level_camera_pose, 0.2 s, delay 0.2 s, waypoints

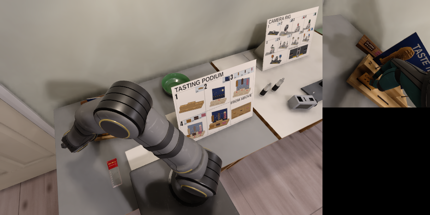R -277 659 321, 7 100 7, -5 -6 100, 0, tips 13 33 104, 14 44 105, 5 38 54. Base. Head -23 55. Camera 722, 0 82 57, 100 0 0
R431665330507600507495494600000t500500500i500500500m500500500 B500500500 E500500

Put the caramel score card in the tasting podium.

R431666331508599507494494600000t501504499i501495498m500499501 B501499500 E501499
